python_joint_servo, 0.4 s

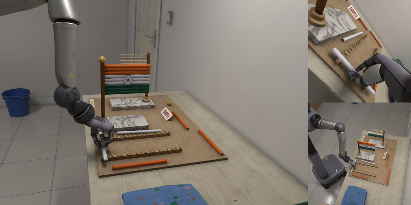R joints 137 60 -63 108 -42 43 28, 146 -558 834, 0 0 -100, 57 -82 0, 4, tips 12 27 105, 13 51 106, 5 37 62, -9 34 55. Torso joints 837. Base. Camera -439 -892 1257, 89 26 -37, 31 -95 6
arm.servo_j([2.393, 1.051, -1.101, 1.891, -0.740, 0.755, 0.491])
arm.gripper.move(0.004)
arm.move_thumb(0.012, 0.027, 0.105)
arm.move_index(0.013, 0.051, 0.106)
arm.move_middle(0.005, 0.037, 0.062)
arm.move_ring(-0.009, 0.034, 0.055)
torso.move(0.837)
base.move(0.000, 0.000, 0.000)

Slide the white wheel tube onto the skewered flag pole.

arm.servo_j([2.403, 1.019, -1.122, 1.920, -0.747, 0.762, 0.508])
arm.gripper.move(0.002)
arm.move_thumb(0.012, 0.027, 0.104)
arm.move_index(0.013, 0.046, 0.105)
arm.move_middle(0.005, 0.037, 0.061)
